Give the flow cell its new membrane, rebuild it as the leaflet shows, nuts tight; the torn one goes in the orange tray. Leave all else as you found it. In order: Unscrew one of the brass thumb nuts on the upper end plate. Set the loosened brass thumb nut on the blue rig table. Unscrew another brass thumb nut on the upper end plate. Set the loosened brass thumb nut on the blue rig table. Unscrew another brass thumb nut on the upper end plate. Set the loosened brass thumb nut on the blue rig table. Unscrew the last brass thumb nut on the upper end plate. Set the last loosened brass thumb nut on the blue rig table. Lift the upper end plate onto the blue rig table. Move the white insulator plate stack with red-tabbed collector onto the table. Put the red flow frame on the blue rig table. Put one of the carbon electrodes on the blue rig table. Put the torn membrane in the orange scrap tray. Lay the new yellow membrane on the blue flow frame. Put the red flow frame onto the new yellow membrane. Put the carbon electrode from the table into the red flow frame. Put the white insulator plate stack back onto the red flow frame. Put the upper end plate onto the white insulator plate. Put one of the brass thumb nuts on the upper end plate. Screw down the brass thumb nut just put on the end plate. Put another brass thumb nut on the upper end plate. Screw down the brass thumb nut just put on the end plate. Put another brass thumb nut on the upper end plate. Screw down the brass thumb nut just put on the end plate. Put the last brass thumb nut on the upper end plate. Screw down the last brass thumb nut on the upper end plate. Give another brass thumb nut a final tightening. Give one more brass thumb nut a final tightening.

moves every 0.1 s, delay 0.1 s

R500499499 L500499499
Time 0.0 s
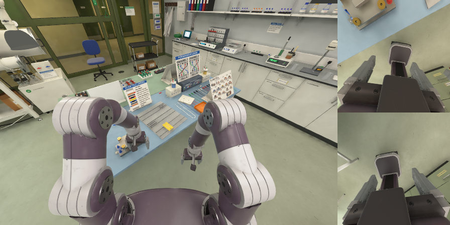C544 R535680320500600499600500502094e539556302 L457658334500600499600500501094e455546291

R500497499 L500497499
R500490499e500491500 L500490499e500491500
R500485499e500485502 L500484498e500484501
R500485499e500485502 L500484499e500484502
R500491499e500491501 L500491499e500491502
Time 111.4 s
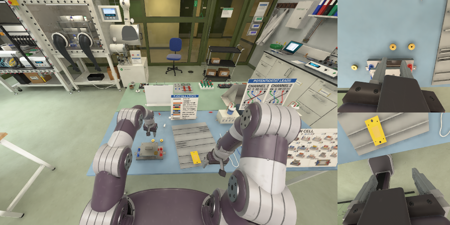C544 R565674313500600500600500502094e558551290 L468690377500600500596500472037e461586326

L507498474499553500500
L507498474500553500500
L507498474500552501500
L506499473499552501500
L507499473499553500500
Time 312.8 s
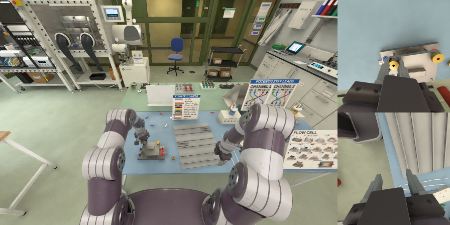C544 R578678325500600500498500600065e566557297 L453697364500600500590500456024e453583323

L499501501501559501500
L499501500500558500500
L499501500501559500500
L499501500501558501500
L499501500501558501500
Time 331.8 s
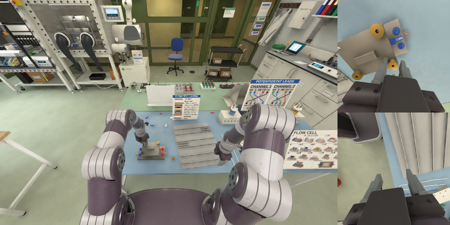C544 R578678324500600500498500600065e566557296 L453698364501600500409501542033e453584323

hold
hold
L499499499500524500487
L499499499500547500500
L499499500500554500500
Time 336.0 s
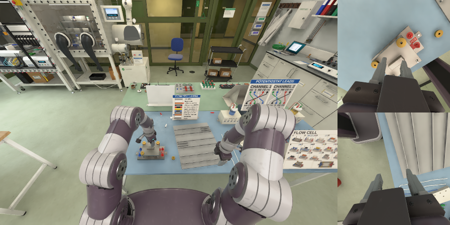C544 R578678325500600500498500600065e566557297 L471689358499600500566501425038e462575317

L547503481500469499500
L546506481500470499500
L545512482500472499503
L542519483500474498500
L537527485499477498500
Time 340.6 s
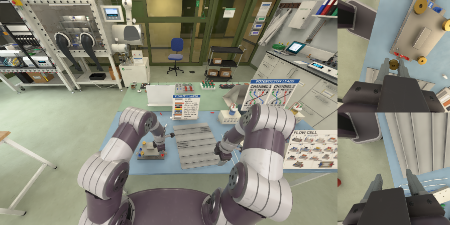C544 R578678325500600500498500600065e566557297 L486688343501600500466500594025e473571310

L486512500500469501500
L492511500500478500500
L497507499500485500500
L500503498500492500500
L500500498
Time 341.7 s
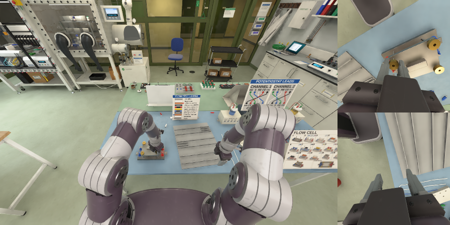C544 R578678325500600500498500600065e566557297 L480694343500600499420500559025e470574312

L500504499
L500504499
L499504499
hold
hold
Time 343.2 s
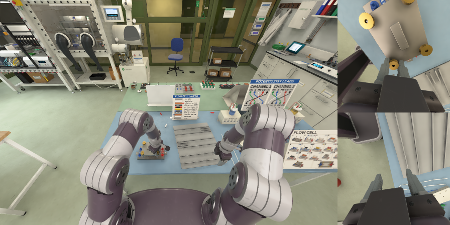C544 R578678325500600500498500600065e566557297 L480696344500600500569500572025e471576314

L499501499500558500500
L499501499500558501500
L499501499500558501500
L499501499500558501500
L499501499500559501500
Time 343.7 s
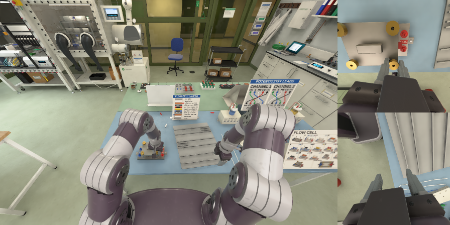C544 R578678325500600500498500600065e566557297 L480696344500600500595500470025e471576314

L499501499500559500500
L499501499500559500500
L499501499501558501500
L499501500501558501500
L499501500500558500500
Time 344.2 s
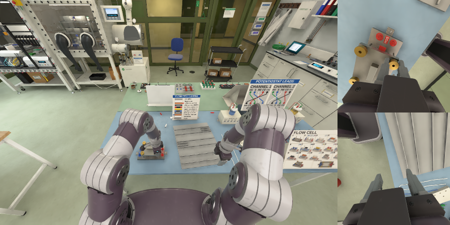C544 R578678325500600500498500600065e566557297 L480696343500600500515500401025e471576314

L499501500500558500500
L499501500501559500500
L499501500501558500500
L499501500501550500510
L499501500501509500508
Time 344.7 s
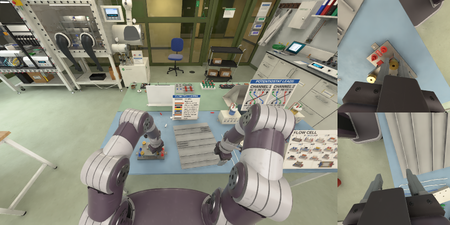C544 R578678325500600500498500600065e566557297 L480697344500600499418500443025e471576314

L499501499500465500500
L499499499500446500500
L499498499500443500500
L499499499500442500500
L499499499500442500500
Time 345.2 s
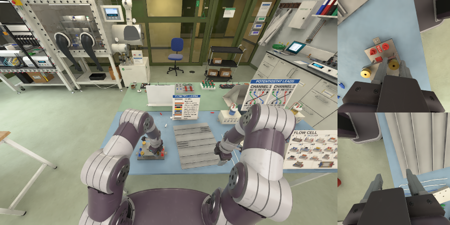C544 R578678325500600500498500600065e566557296 L480697343500600500457500410033e471577314

L500499499500443500500
L500499499500442500500
L499500499500442499500
L499500499500442499500
L499499499500442500500
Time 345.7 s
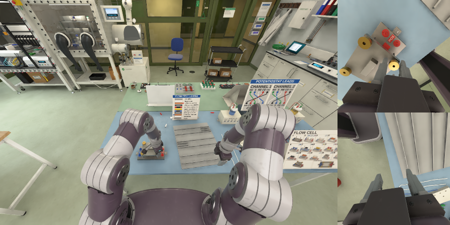C544 R578678325500600500498500600065e566557296 L480697343500600500562500421033e471577314

L500499499500443500500
L500499499500442500500
L499499499500443499500
L499499499500442499500
L499500499500442500500
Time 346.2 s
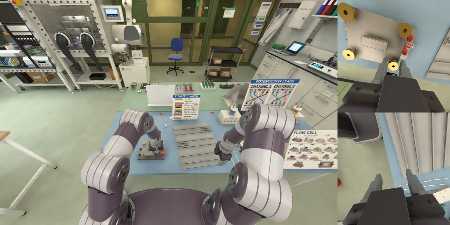C544 R578678325500600500498500600065e566557296 L480697343500600500598500520033e471577314

L500500499500443500500
L500499499500443499500
L499499499500442499500
L499499499500442500500
L499499499500442500500
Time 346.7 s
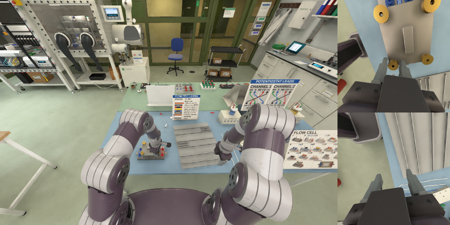C544 R578678325500600500498500600065e566557296 L480697343500600499525500597033e471577314

L499499499501443500500
L499499499501442500500
L500499499500447500500
L500500499500467500500
hold
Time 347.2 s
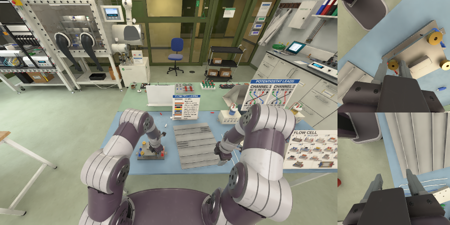C544 R578678325500600500498500600065e566557297 L480697343500600500426500567033e471576314

hold
hold
L499499499500525500487
L499499499500550500500
L499499499500558500500
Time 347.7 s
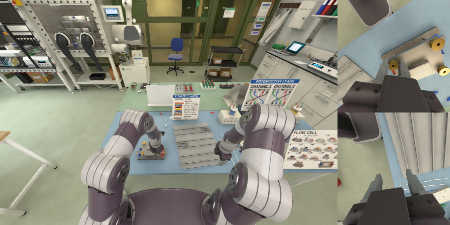C544 R578678325500600500498500600065e566557297 L480697343500600500429500571025e471577314

L499499499500558500500
L499499499500558500494
L499499499500557500500
L499499500500558500500
L499499500500558500500
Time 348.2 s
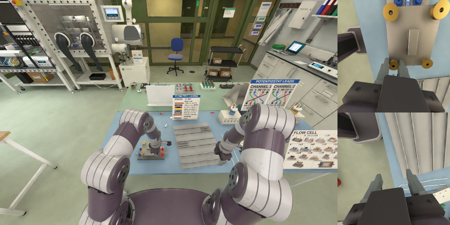C544 R578678325500600500498500600065e566557296 L480697343500600500532500595025e471577314

L499499500500558500500
L499499500500557501500
L499499500501558501500
L499499500501558500500
L499499500500558500500
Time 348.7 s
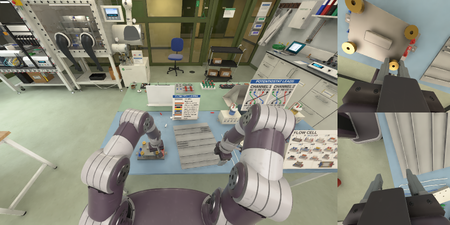C544 R578678325500600500498500600065e566557297 L480697343500600500599500514025e471577314

L499499500500557501500
L499499500501558501500
L499499500501558500500
L499499500500558500500
L499499500501558501500
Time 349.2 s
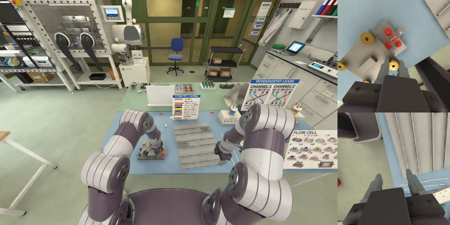C544 R578678325500600500498500600065e566557297 L480697343500600500556500417025e471577314

L499499500501557501500
L499499500501558500500
L499499500501558500500
L499499500501558500500
L499499500501558500500
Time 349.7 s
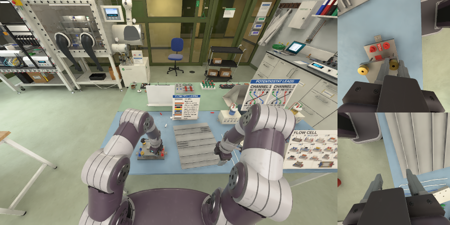C544 R578678325500600500498500600065e566557297 L480697343500600500451500413025e471577314

L499499500501550500510
L499499500501508500508
L499499499501465500500
L499499498500445500500
L499499498500441500500
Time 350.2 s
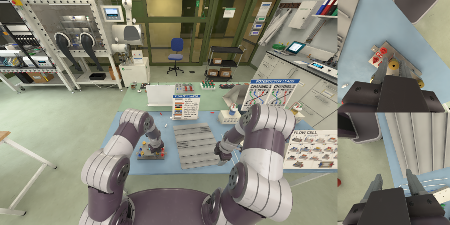C544 R578678325500600500498500600065e566557296 L480697344500600500422500438033e471577314

L499500499500442500500
L500500499500443499500
L500499499500442499500
L499499499500442500500
L499499499500442500500
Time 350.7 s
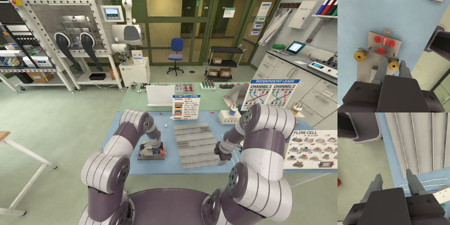C544 R578678325500600500498500600065e566557296 L480697343500600500522500402033e471577314

L499499499500442499500
L499499499500443499500
L499499499500442500500
L500500499500442500500
L500500499500443499500
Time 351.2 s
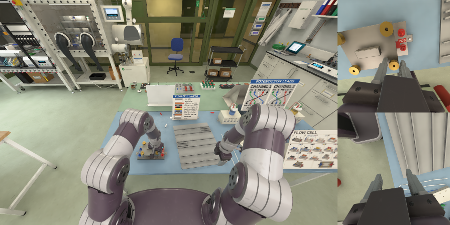C544 R578678325500600500498500600065e566557296 L480697343500600500597501477033e471577314

L499499499500442499500
L499499499500442499500
L500499499500443499500
L500499499500442500500
L499499499500442500500
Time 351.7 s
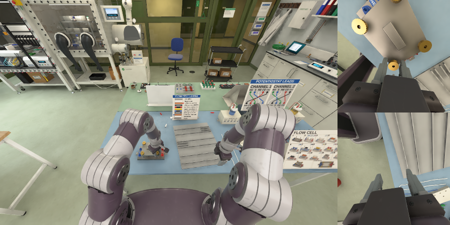C544 R578678325500600500498500600065e566557296 L480697343500600500564500577033e471577314

L499499499500442499500
L499499499500443499500
L499500499500442500500
L499500499500443500500
L500499499501447500500
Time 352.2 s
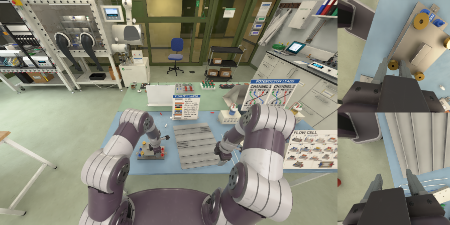C544 R578678325500600500498500600065e566557297 L480697343500600499459501591033e471577314

L500499499501467500500
L500499499500489500500
L499499499
hold
L499499499500504500487
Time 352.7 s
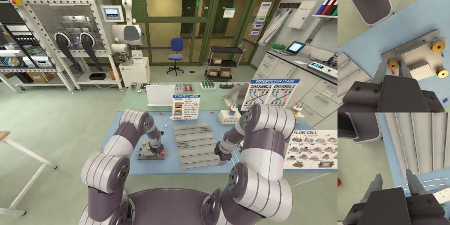C544 R578678325500600500498500600065e566557297 L480697343500600500419500559033e471577314

L499499499500525500500
L499499500500547500500
L499499500500556500500
L499499500501558500494
L499499500501558500500
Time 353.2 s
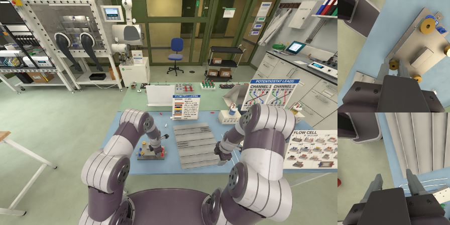C544 R578678325500600500498500600065e566557297 L480697343500600500467500594025e471577314

L499499500500557500500
L499499500500558500500
L499499500500559500500
L499499499501559500500
L499499499501558500500
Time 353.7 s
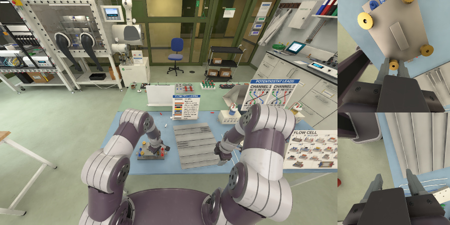C544 R578678325500600500498500600065e566557297 L480697343500600499570500572025e471577314

L499499499500558501500
L499499499500558501500
L499499499500557500500
L499499499500558500500
L499499499501558501500
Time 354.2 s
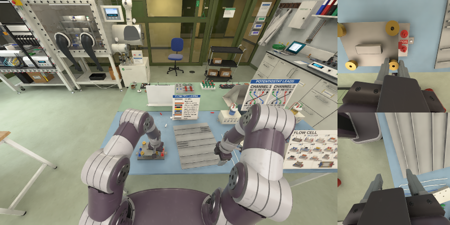C544 R578678325500600500498500600065e566557296 L480697343500600499595500470025e471577314

L499499500501557500500
L499500500500558500500
L499500500500558501500
L499499500501558501500
L499499500501558500500
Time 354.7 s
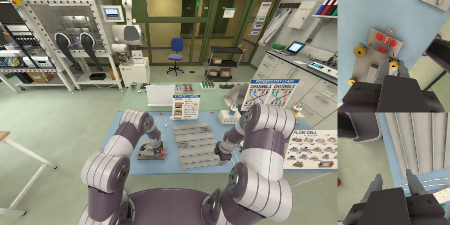C544 R578678325500600500498500600065e566557297 L480697344500600499515499401025e471577315

L499499500501557500500
L499499500501558500500
L499499500501558500500
L499499500501549500510
L499499500501508500508
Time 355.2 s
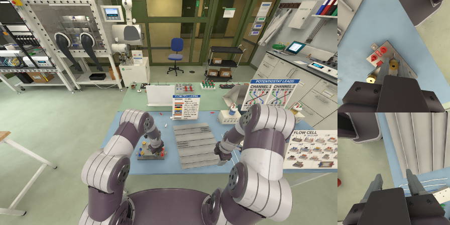C544 R578678325500600500498500600065e566557297 L480697343500600499418500443025e471577314

L499500500501465500500
L499500499500446500500
L499499498500442500500
L499499498500442500500
L499499499500442499500
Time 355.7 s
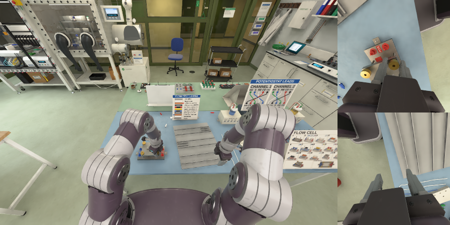C544 R578678325500600500498500600065e566557296 L480697343500600500457500410033e471577314

L499499499500442499500
L499499499500442500500
L500500499500442500500
L500500499500443500500
L499499499500442499500
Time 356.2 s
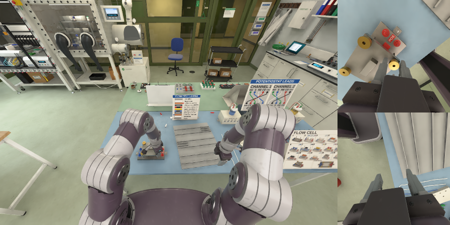C544 R578678325500600500498500600065e566557297 L480697343500600500562500421033e471577314

L499499499500443499500
L499499499500442500500
L500499499500442500500
L500499499500443499500
L499499499500442499500
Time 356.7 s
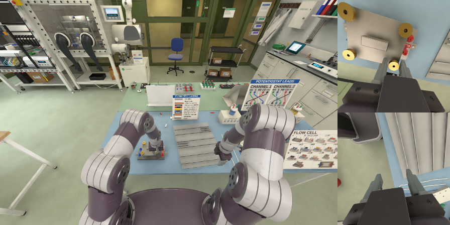C544 R578678325500600500498500600065e566557296 L480697343499600500598501520033e471577314

L499499499500443500500
L500500499500442500500
L500500499500442499500
L499499499501442499500
L499499499500443500500
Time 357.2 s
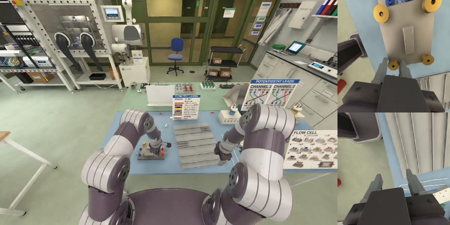C544 R578678325500600500498500600065e566557296 L480697343500600499524501597033e471577314

L499499499500443500500
L499499499500442500500
L500499499500446500500
L500499499501467500500
L499499499501489500500
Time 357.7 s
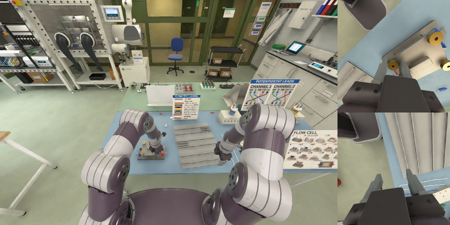C544 R578678325500600500498500600065e566557296 L480697343500600499426500567033e471577314

hold
hold
L500500499500525500487
L500500499500550500500
L499499500500557500500
